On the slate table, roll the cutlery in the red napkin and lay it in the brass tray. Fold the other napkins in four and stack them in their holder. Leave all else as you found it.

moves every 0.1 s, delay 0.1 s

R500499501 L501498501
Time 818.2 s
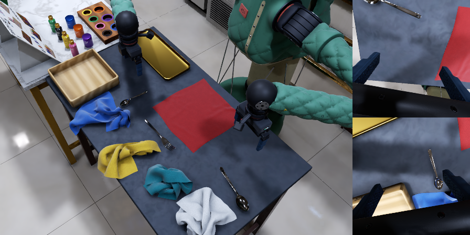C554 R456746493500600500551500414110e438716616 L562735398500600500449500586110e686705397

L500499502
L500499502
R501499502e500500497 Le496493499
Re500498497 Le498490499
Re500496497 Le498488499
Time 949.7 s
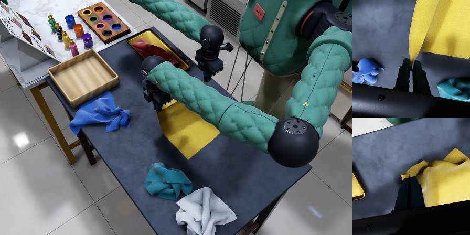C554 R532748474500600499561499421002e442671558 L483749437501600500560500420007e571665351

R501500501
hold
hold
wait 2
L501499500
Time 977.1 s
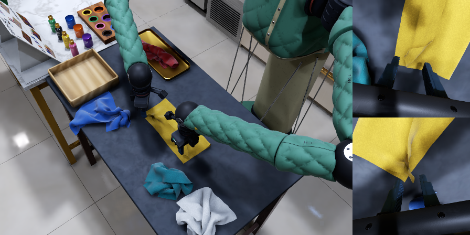C554 R470767446500600500496500400031e443680566 L511768405500600500580500560043e605663336

hold
hold
hold
R500500501 L500499500500500500497
R500501501 L498500500500500500487
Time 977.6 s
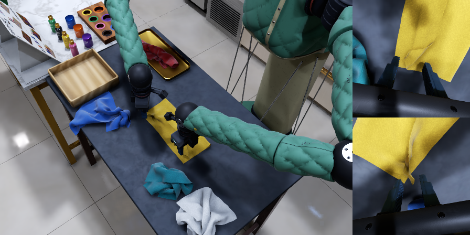C554 R470767446500600499498499400031e443680566 L510769405500600500580500560043e605664337

R500503501 L496501499
R501505501 L495503499500500500489
R501507502 L496505499
R500507502 L498506500
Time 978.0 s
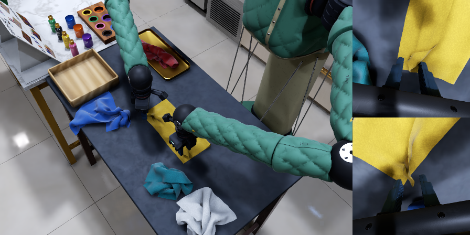C554 R470770446500600499498499400031e443681566 L509771404500600500580500560028e603665337

R500506501 L500506500
R501505501 L500506501
R501503501 L500505501
R500502501 L501504502
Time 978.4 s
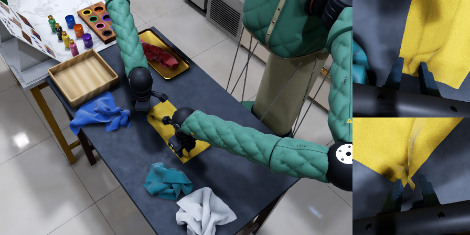C554 R470772446500600499498499400031e444683565 L508774403500600500580500561028e603667337

R500501501 L501502502
L501501501
L500500501
hold
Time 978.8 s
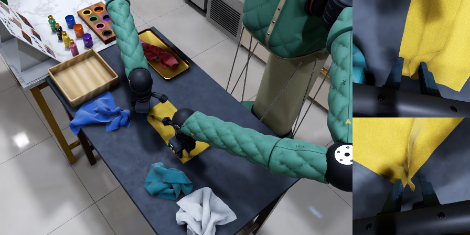C554 R470773446500600499497499400031e444683565 L508775404500600500580500561028e603667337

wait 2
R501499501500500500491 L501498501500500500493
R501499501500500500484 L502498502500500500486
L502498503
R500498502500500500477 L502499503499500500474
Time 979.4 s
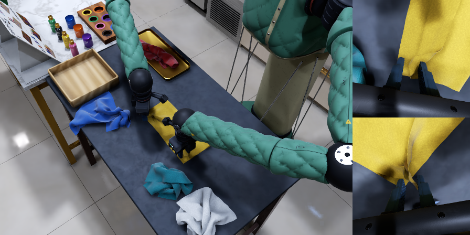C554 R470773446500600500498500400015e444683565 L509775404500600501580500560014e603667337

L503499503
L503499503
L503498503
L503498503
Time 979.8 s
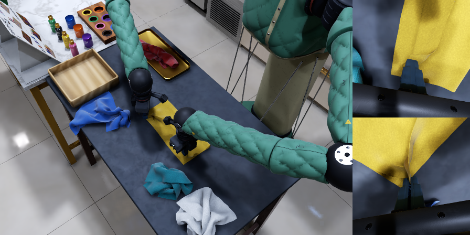C554 R470773446500600500498500400002e444683565 L510775405500600500580500560000e603667337

hold
L502499502
hold
hold
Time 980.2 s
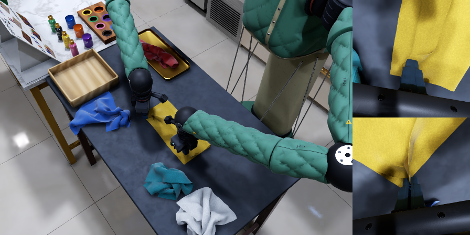C554 R470773446500600500498500400002e444683565 L510775405500600500580500560000e603667337

hold
R500498501500501500500 L500497501
R500496502500504500500 L500496501500500500510
R500493503500508500500 L501495501500500500509
R500490504500511500500 L501493501500500500516
R500488505500515500500 L501491501
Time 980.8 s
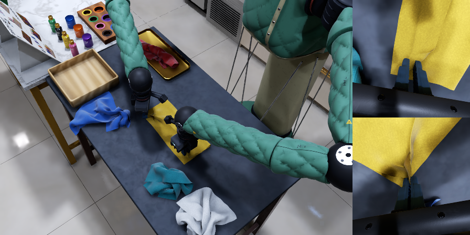C554 R469771447500600500490500401002e444683566 L510774405500600500580500561008e604667337

R500487506500518500500 L501490501500500500514
R500487506500518500500 L501490501e496497501
R501487506500518500500e499497502 L500490501500500500506e496495501
R501488506500519500500 L500490500
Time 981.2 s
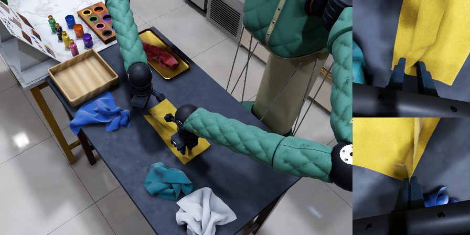C554 R469767448500600500466500406002e443681569 L511771405500600500580500561028e604665337

R501489507500519500500 L500490499500500500504
R502490507500518500500 L500490499
R502490507500518500500 L500489499500500500503
R502491507500517500500 L500490498
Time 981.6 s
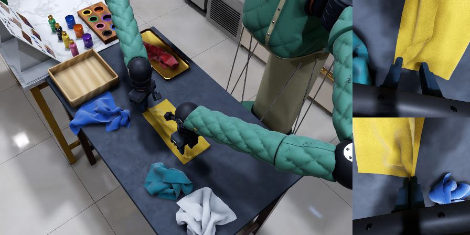C554 R470762451500600500439500421002e443680572 L510766404500600500580500561035e606663336

R502492506500514500500 L499492498
R502494504500510500500 L499494499
R502496503500506500500 L500496500
hold
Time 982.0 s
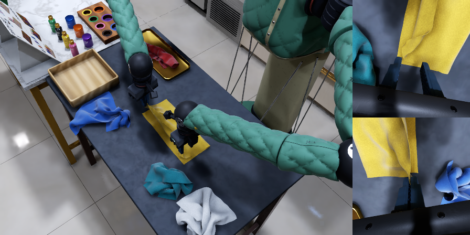C554 R470760452500600500428500431002e443681574 L510764403500600500580500561035e607662336

R501499502500501501500 L501498501
hold
hold
hold
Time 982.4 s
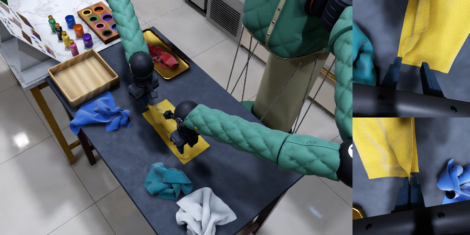C554 R471760453499600500427499432002e443680574 L510764403500600500580500561035e607662336

hold
hold
hold
hold
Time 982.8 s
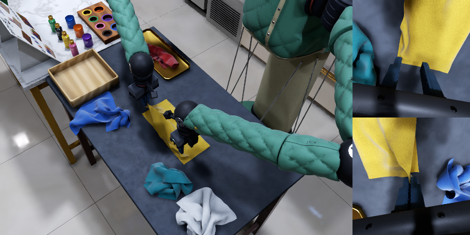C554 R471760453499600500427499432002e443680574 L510764403500600500580500561035e607662336

hold
hold
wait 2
R500500501500501499500
R499501501501501498500
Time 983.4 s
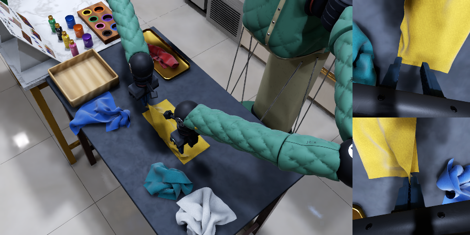C554 R470760453500600500426500432002e443681574 L510764403500600500580500561035e607662336

R498504500502502497500
R498507499504503495500
R499510499505503494500
R498511499505503494500
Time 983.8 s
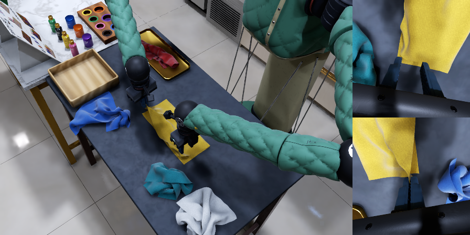C554 R470763452507600505425508435002e443683571 L510764403500600500580500561035e607662336

R498511499505503494500
R499511500505503494500
R500510501505502494500
R500508501504502495500
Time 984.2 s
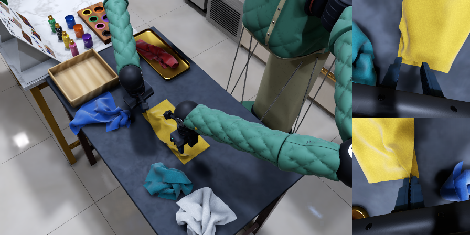C554 R469769452516598512423520439002e444686567 L510764403500600500580500561035e607662336

R499507500503501496500
R499507501503501496500
R499507501503501496500
R501506501503501496500
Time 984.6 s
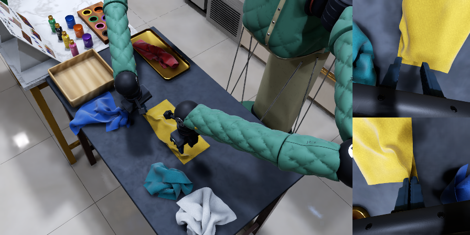C554 R468772451522596516424527441002e445689565 L510764403500600500580500561035e607662336

R501503501
R501501501501500499514
R500499501
R499498500501500500518
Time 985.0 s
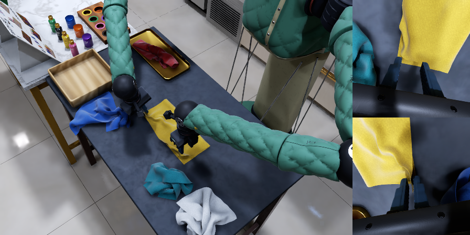C554 R469774451524595518424530442016e445690564 L510764403500600500580500561035e607662336

R496497498
R495495497500500500503
R493491496
R492485495499500501500
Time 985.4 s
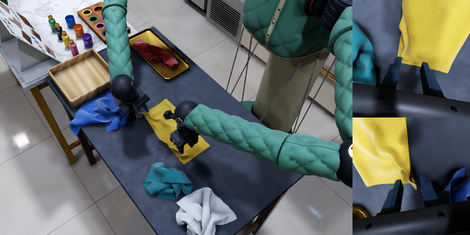C554 R466772450524595519424531442032e445689562 L510764403500600500580500561035e607662336

R493478495495500506500
R495473497491500512500e496483507
R497470500489500514500e495479514
R501470501489500513503
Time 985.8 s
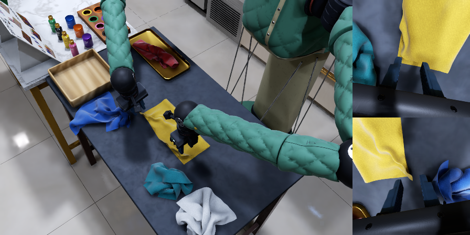C554 R464762448511599509421514440032e443681566 L510764403500600500580500561035e607662336

R502476502492500510500
R503484502495500507500
R501492502497500503500
hold
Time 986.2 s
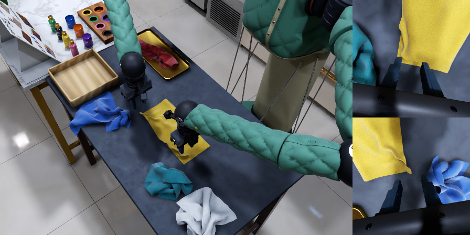C554 R465755448500600500420500439035e442677571 L510764403500600500580500561035e607662336

hold
hold
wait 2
L499499501
L497500501
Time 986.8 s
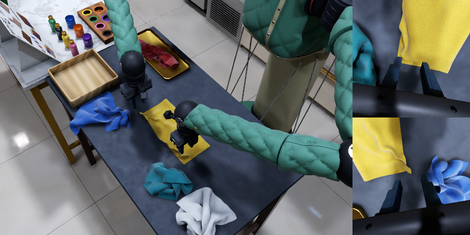C554 R465755448500600500420500439035e443677571 L510764403500600500580500561035e607662336

L494502500
L492504499
L491507499
L491508500
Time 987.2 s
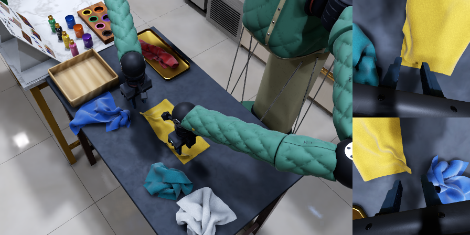C554 R464755448500600500420500439035e443677571 L507766402500600500580500560035e604663337

L494509500
L498509501
L500508501e491505503
L500507501
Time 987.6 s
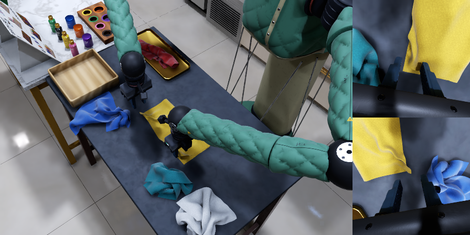C554 R464755448500600500420500439035e443677571 L505771402500600501580500561035e602665337

L500506501
L501507502
L500505501
L500505501
